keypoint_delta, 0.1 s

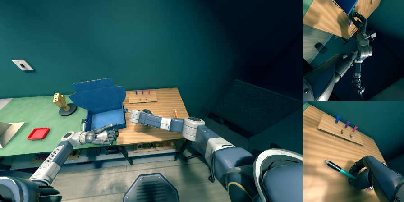R -51 689 426, 0 100 0, 43 -1 90, 8, tips 15 33 124, 24 56 126, 6 57 125, -10 40 65, -22 39 58. L -212 466 231, 67 -74 -4, -74 -66 -14, 0, tips 65 -95 80, 23 -80 105, 4 -84 111, -13 -78 106, -31 -68 91. Base. Head -5 48. Camera 1483, 0 74 67, 100 0 0

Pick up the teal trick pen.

R500499500505499507498499493t501512496i499493498m500496498r500500497l501500497 L500500500t501499500i500500500m500500500r500500500 B500500500 E500500
